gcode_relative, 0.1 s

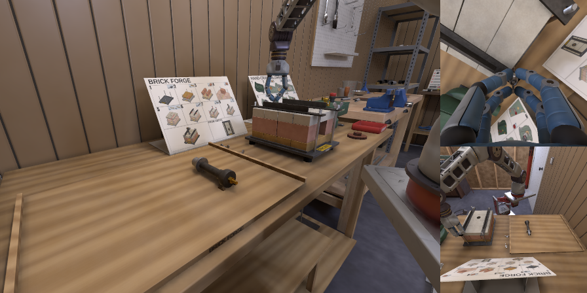R 561 -651 999, 1 0 -100, 99 11 1, 1, tips 18 -7 147, 18 10 147, -18 8 147, -18 -10 148. Base. Camera 501 288 1096, 30 -89 -34, -95 -32 -1

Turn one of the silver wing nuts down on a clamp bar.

G91 G1 X0.1 Y0.4 Z0.1 A0.1 B0.0 C-2.0 S0.0
M100 (thumb) 0.0 10.0 -4.6
M100 (index) 0.0 -11.7 -6.5
M100 (middle) 0.0 -9.7 -6.9
M100 (ring) 0.0 16.7 -6.7
